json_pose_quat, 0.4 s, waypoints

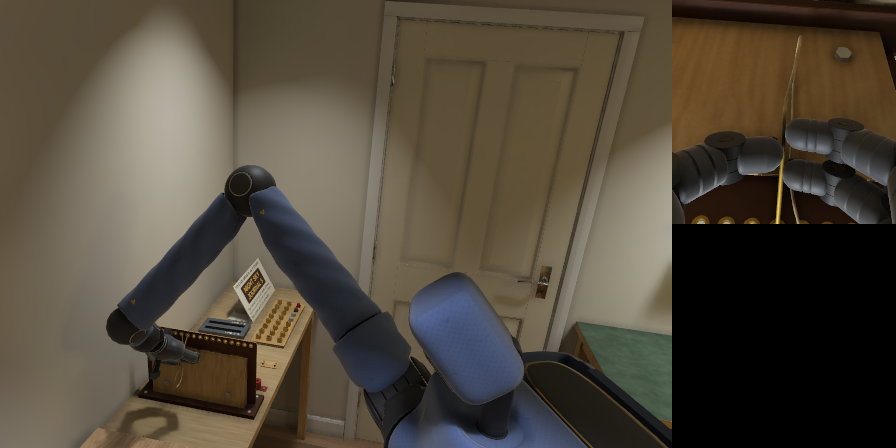R 515 -841 174, -29 -63 -72, 91 -42 0, 0, tips 0 -12 159, 15 10 160, -15 10 160. Base. Camera 442 475 1073, -26 -91 -33, -97 25 7
{"arm": {"position": [0.515, -0.841, 0.174], "rotation": [0.202, 0.780, 0.501, -0.315], "gripper": 0.000, "thumb": [0.000, -0.012, 0.159], "index": [0.015, 0.010, 0.160], "middle": [-0.015, 0.010, 0.160]}, "base": [0.000, 0.000, 0.000]}

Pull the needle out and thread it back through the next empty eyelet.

{"arm": {"position": [0.516, -0.840, 0.176], "rotation": [0.204, 0.779, 0.501, -0.316], "thumb": [0.000, -0.009, 0.157], "index": [0.015, 0.006, 0.159], "middle": [-0.015, 0.006, 0.159]}}
